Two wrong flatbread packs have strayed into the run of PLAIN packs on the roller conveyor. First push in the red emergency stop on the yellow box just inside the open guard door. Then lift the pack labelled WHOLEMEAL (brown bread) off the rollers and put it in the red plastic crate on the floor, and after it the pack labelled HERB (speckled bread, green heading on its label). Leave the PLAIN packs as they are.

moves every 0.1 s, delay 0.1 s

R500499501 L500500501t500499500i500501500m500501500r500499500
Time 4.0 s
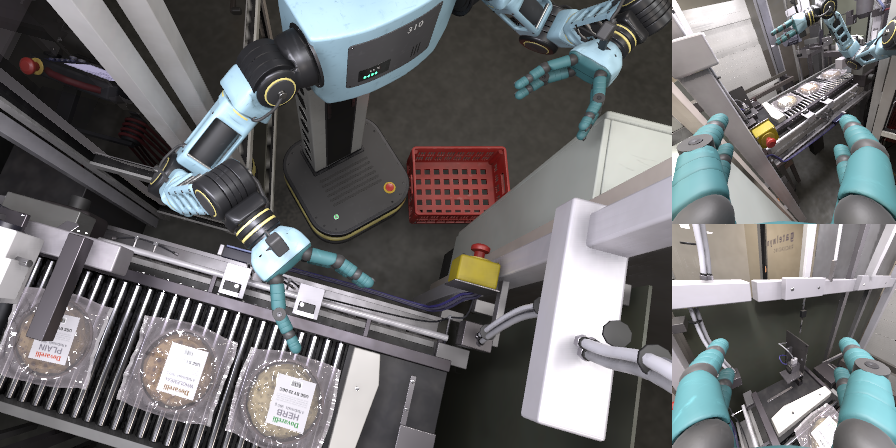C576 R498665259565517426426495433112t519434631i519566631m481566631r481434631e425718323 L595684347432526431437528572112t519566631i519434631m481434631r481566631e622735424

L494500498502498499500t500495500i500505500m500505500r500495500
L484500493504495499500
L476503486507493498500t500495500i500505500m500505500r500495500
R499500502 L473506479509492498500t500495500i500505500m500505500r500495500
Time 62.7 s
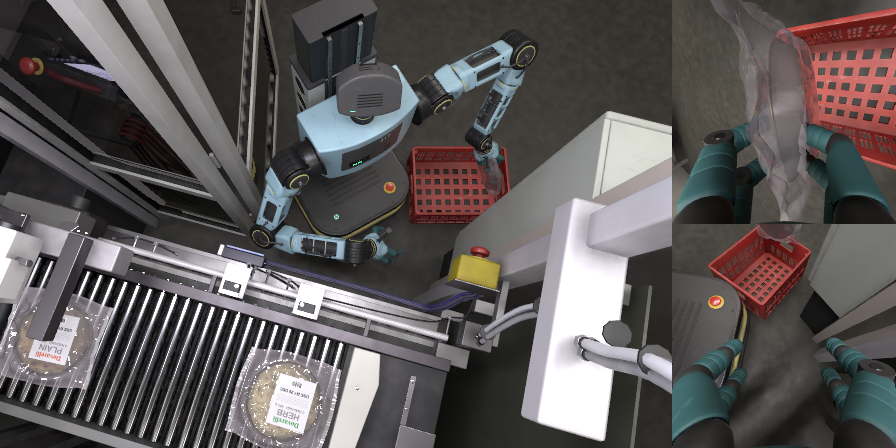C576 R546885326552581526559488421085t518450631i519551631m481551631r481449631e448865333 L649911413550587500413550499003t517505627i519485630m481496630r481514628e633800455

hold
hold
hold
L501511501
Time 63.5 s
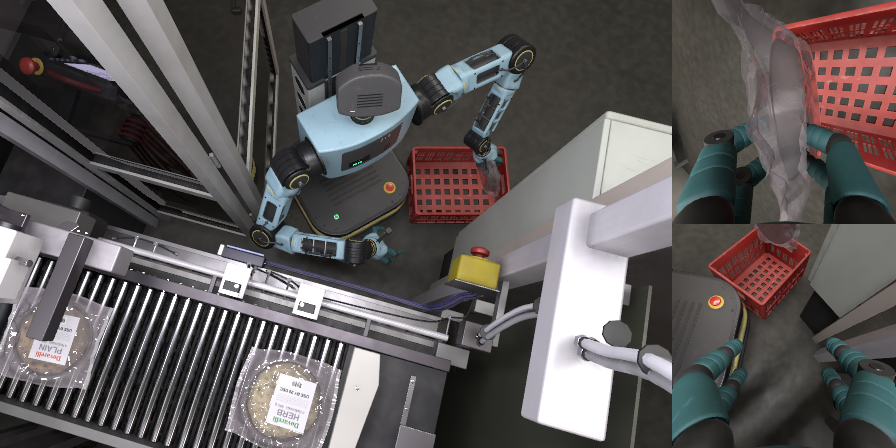C576 R546885326552581526559488421085t518450631i519551631m481551631r481449631e448865333 L651918413551586500414551500003t517505627i519485630m481496630r481514628e634807455

L507563500500500495500
L507565500500500495500
L507565499500501495500
L504563500499501495500
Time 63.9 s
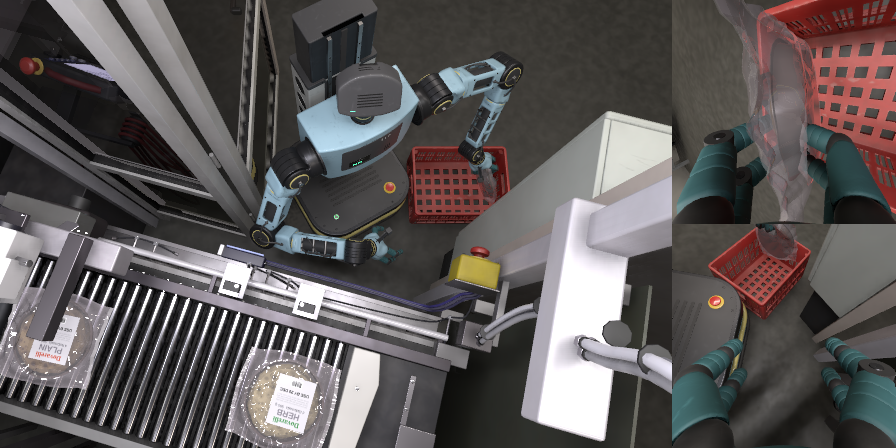C576 R546885326552581526559488421085t518450631i519551631m481551631r481449631e448865333 L654939413555584500416555500003t517505627i519485630m481496630r481514628e632828453

L500560500499501495500
L493553500499501494500
L485546500499500493500e473546482
L479539500500500492500m500538464
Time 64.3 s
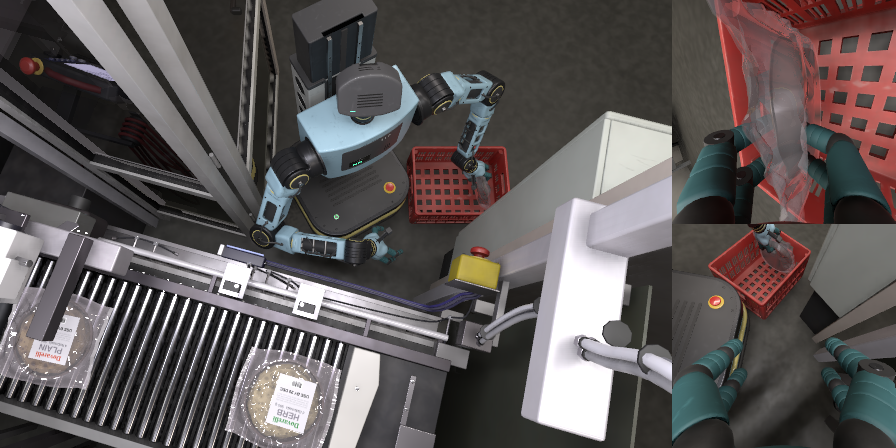C576 R546885326552581526559488421085t518450631i519551631m481551631r481449631e448865333 L655959413559581500419559500004t518505628i519486630m481499629r481515629e624847448

L477534500500500492500
L478532499500500493500
R500500500 L479530500500500494500
L480529500500500494500t501474483
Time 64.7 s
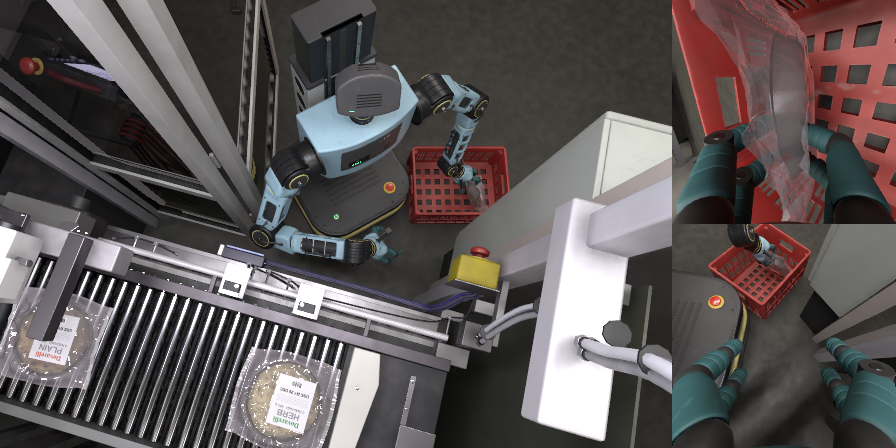C576 R546885326552581526559487421085t518450631i519551631m481551631r481449631e448865332 L648971413566575500425566500003t518506628i519486629m481499628r481516629e615859443

L479526500500500494500i500538472r500461472
L481523500500500495500t501472481i500537473m500537465
L484520500500500496500i500536474m500537466
L489513500t500470480
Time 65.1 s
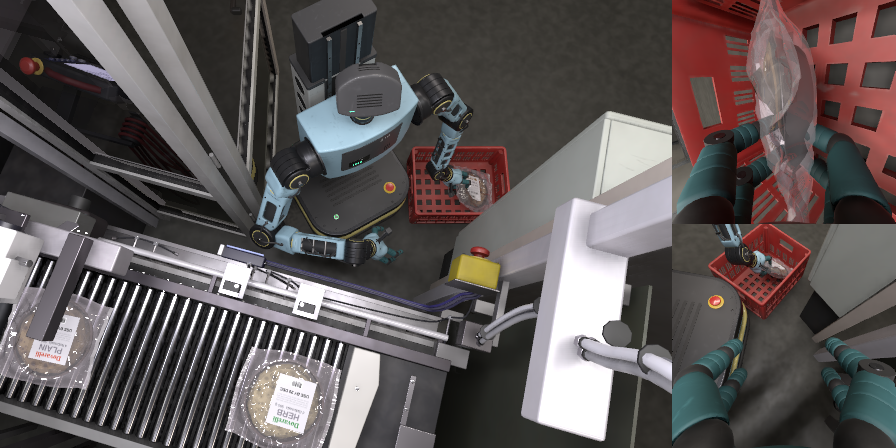C576 R546885326552581526559488421085t518450631i519551631m481551631r481449631e448866332 L642980413571570500430571500004t519509630i519489628m481500628r481516630e604869436

L494507500
Li500534475
Lt500469479
Li500533477
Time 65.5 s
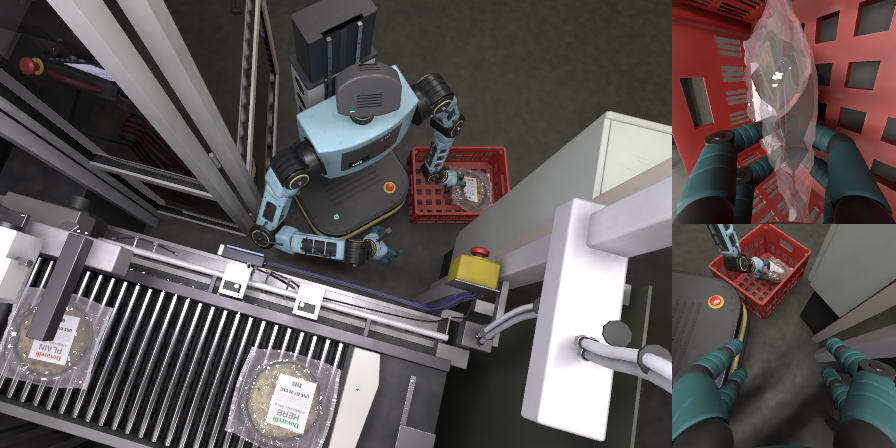C576 R546885326552581526559488421085t518450631i519551631m481551631r481449631e448865332 L639983413573569500431573500003t518510630i519491626m481500628r481517630e599872433

Li500531478r500459470
hold
hold
L501501501
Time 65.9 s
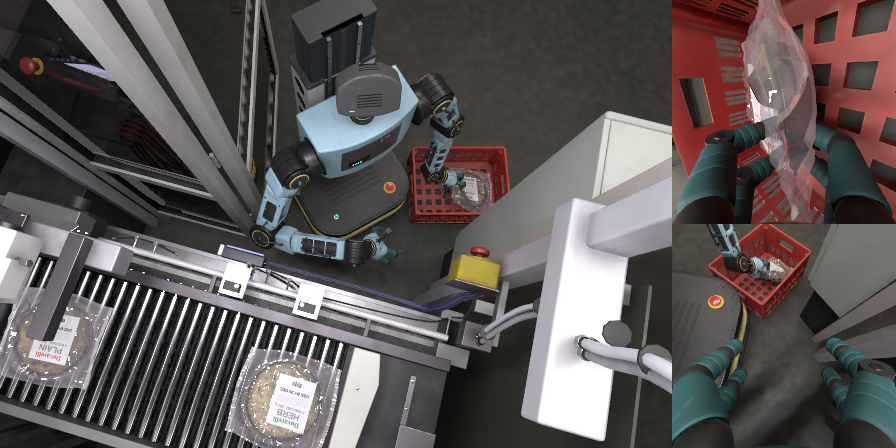C576 R546885326552581526559488421085t518450631i519551631m481551631r481449631e448865332 L639983413573569500431573500002t518511631i519492625m481500627r481519631e599872433

hold
hold
hold
Li500530480
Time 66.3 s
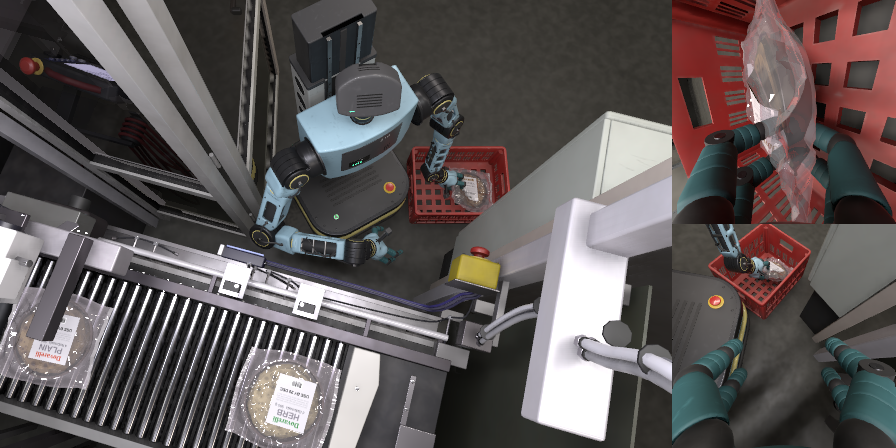C576 R546885326552581526559488421085t518450631i519551631m481551631r481449631e448865332 L639984413573569500431573500002t519511631i519493624m481501627r481519631e598872432

hold
hold
Lr500457469
hold
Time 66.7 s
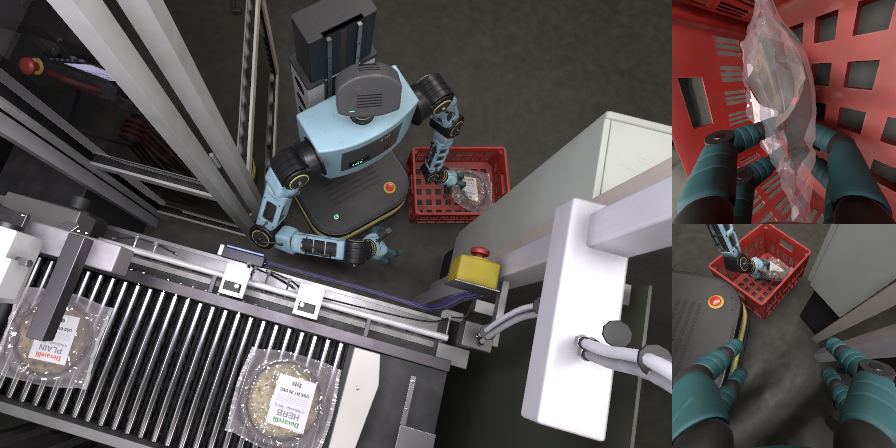C576 R546885326552581526559488421085t518450631i519551631m481551631r481449631e448865332 L639984413573569500431573500002t519511631i519493624m481501627r481519631e598872432

hold
Lt500470481i500527483m500533472r500459473
Lt500494499i500505503m500507498r500482495
Lt500534505i500463512m500458510r500524505
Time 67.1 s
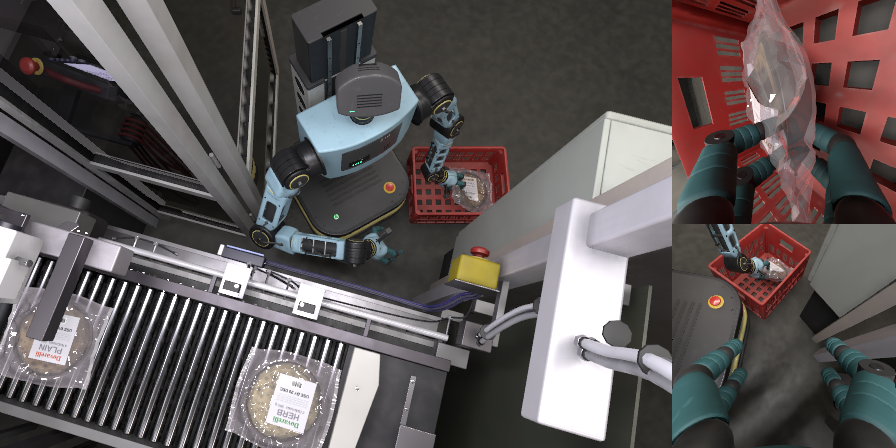C576 R546885326552581526559488421085t518450631i519551631m481551631r481449631e448865332 L639984413573569500431573500002t519511631i519493624m481501627r481519631e598872432

Lt500552500i500444506m500435504r500545500
Lt500551494i500442499m500433496r500546495
L501500500t500539488i500461493m500444485r500538490
Lt500523489i500485495m500479493r500514495
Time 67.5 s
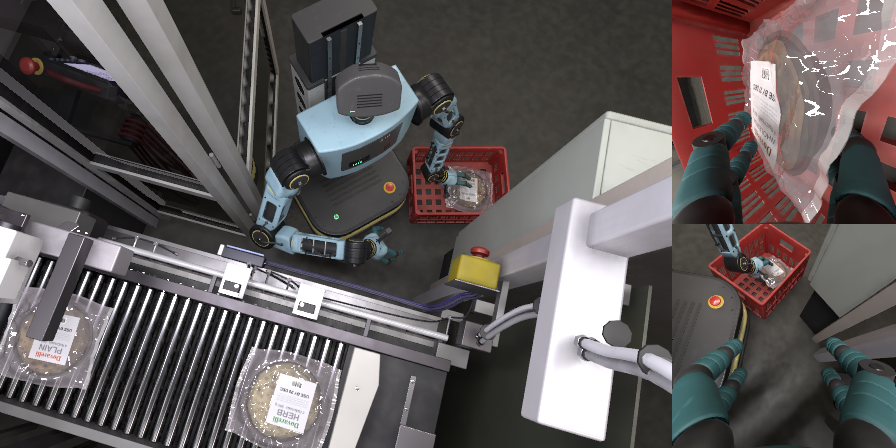C576 R546885326552581526559488421085t518450631i519551631m481551631r481449631e448865332 L639984413572569500431572500094t518558634i519448635m481450636r481555635e598872432

Li500498499m500498499
L497500500500500502500t500506497m500508504r500497501
L489501500500500505500t500501499r500497501
L481502500500500509500t500498502m500504502r500496502
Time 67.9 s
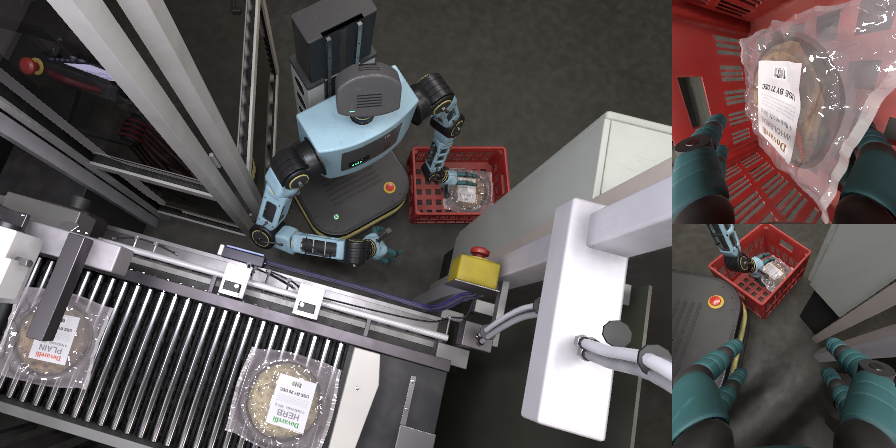C576 R546885326552581526559488421085t518450631i519551631m481551631r481449631e448865332 L639984413572569500431572500112t518578625i519433630m481430629r481570629e599872433

L476502500500500511500t500496503
L473500500500500512500t500492504r500496501
L472495501500500512500t500490504r500497501
L473485500500500512500t500492503r500499500e521483520
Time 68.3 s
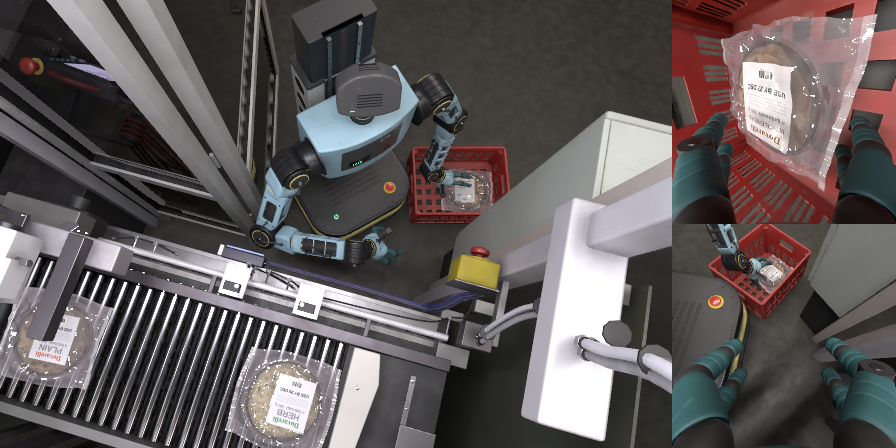C576 R546885326552581526559488421085t518450631i519551631m481551631r481449631e448865332 L632984413564577500423564500112t518575628i519434631m481434631r481567631e602870437

L478471500500500511500e530475524
L483458501500500509500t500498501r500501500e535468526
L489449501500500506500
L492444501500501504500
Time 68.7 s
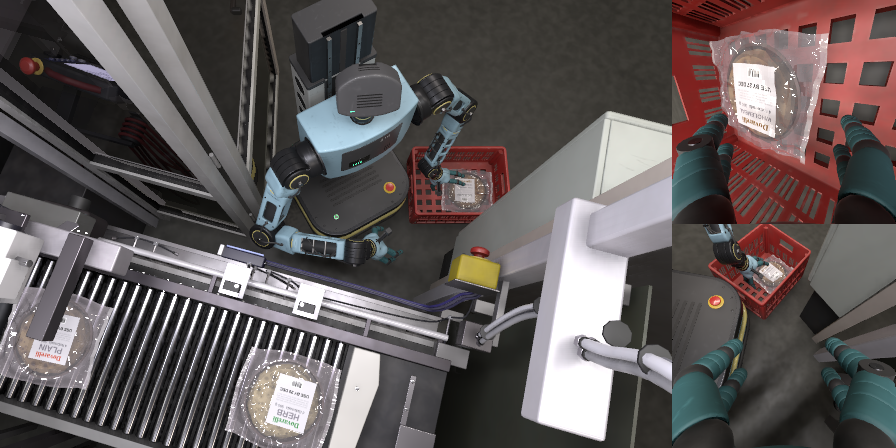C576 R546885326552581527559488421085t518450631i519551631m481551631r481449631e448866332 L624977413554584500416554500112t518567631i519434631m481434631r481566631e610863444

L495442500
L498441500500500501500
L499442501
L501445500
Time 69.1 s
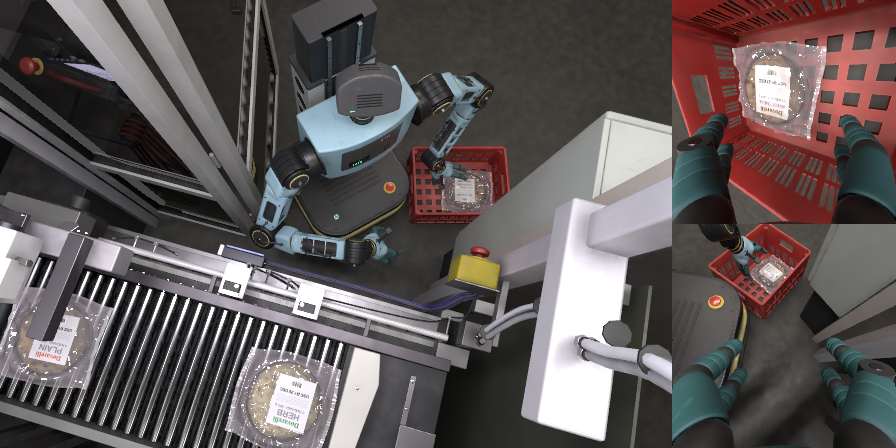C576 R546885326552581527559488421085t518450631i519551631m481551631r481449631e448866332 L621959413550587500413550500112t518566631i519434631m481434631r481566631e620850452

L501452500500500500500
L501463500
L501477500
hold
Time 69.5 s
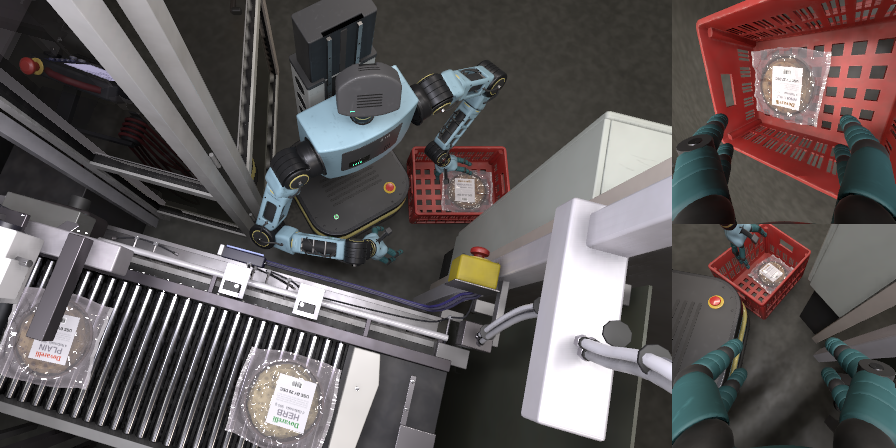C576 R546885326552581527559488421085t518450631i519551631m481551631r481449631e448866332 L622942413549587500413549500112t518566631i519434631m481434631r481566631e626839455

hold
hold
hold
R500499500
R500497500e500497500 L499497500e501497497
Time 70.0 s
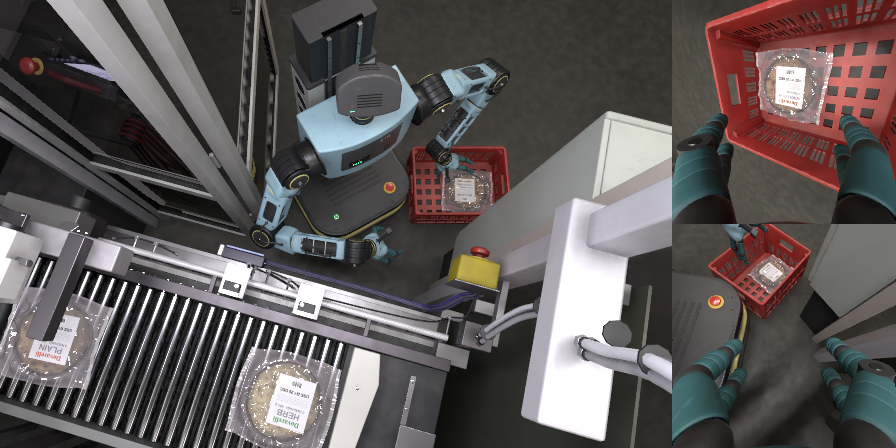C576 R546885326552581526559488421085t518450631i519551631m481551631r481449631e448866332 L622940413550587500413550500112t518566631i519434631m481434631r481566631e627837455

R500493500e500493500 L499494500e501494497
R499489500e500488500 L500489500e501489498
R499485501e500484500 L500485501e500485500
R499480501e500480500 L500480501e500480500
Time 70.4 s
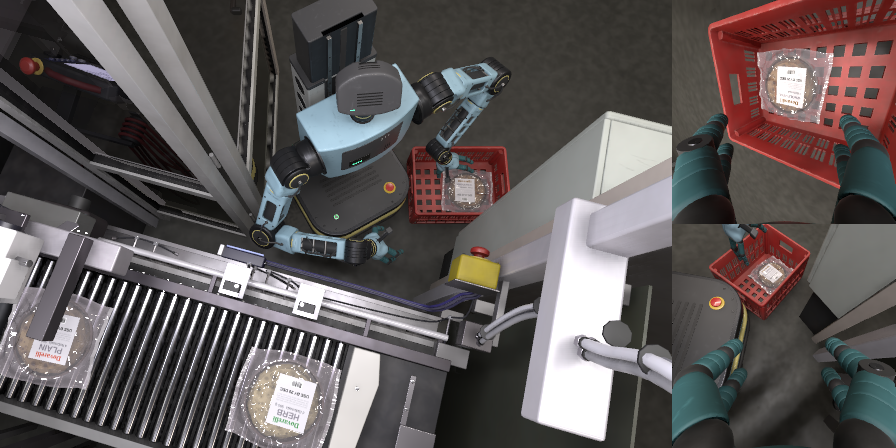C576 R546883326552581526559488421085t518450631i519551631m481551631r481449631e448864332 L622938413550587500413550500112t518566631i519434631m481434631r481566631e627835455

R499476501e500476500 L500475500e500476500
R499471500e501474500 L500471500e501473500
R500468500e501473498 L500467500e501470500
R500468500e502473498 L499468500e501470500
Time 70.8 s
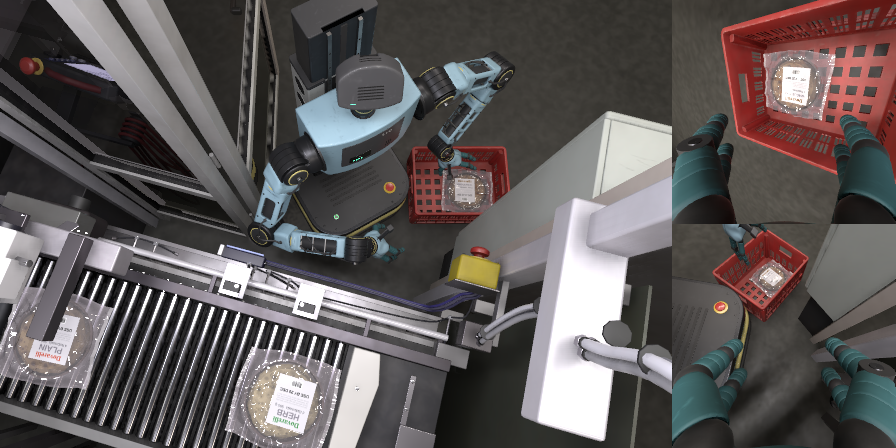C576 R546874326552581526559488421085t518450631i519551631m481551631r481449631e448857332 L622929413550587500413550500112t518566631i519434631m481434631r481566631e627828455

R500469501e501473499 L499469500e501471500
R499472501501500500500e500473500 L500472500e500473500
R499472501e500473500 L500473501e500473500
R499473500e500473500 L500473501e500474500
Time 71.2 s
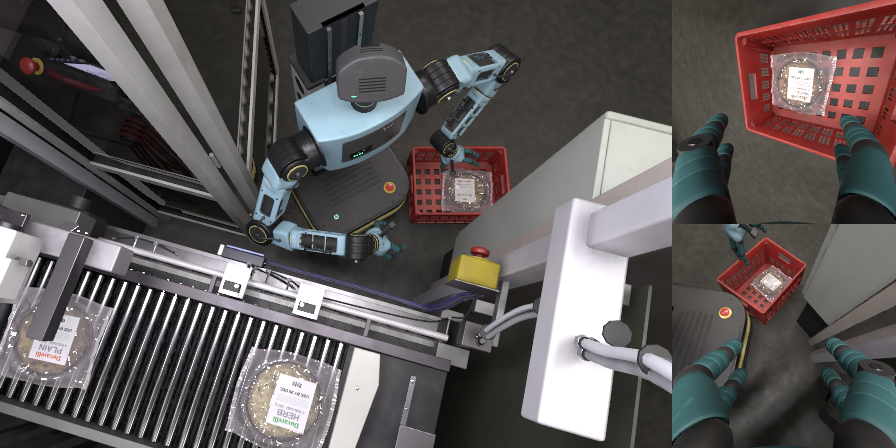C576 R546864326552581527559488421085t518450631i519551631m481551631r481449631e448848332 L622919413550587500413550500112t518566631i519434631m481434631r481566631e628818455

R499474500e500473500 L499474501e499474500
R500473500e500473500 L500473500e500474500
R500472501e500473500 L500472500e500473500
R499472501e500473500 L500472500e500473500
